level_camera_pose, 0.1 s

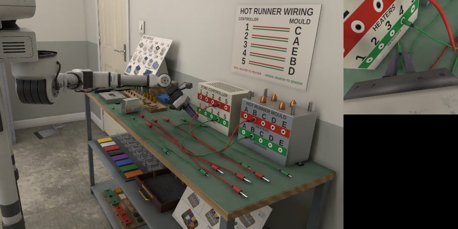R 126 456 1319, 69 72 -13, -20 1 -98, 19. Base. Camera 505, 1 32 95, 100 -3 0
R531614580569572487480501402019 B500500500

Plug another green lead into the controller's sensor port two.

R536616579
